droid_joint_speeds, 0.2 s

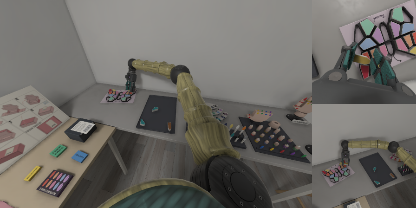R joints 100 40 70 53 -57 -85 88, 947 -399 879, -7 31 -95, 98 21 -1, 47. Torso joints 528. Base. Head -39 39. Camera 118 -55 1388, 61 -49 -62, -62 -78 0

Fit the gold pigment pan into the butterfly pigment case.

[-0.06, -0.32, -0.01, -0.30, 0.03, 0.39, 1.25, 0.66, 0.002, 0.000, 0.000, 0.00, 0.00, 0.00]
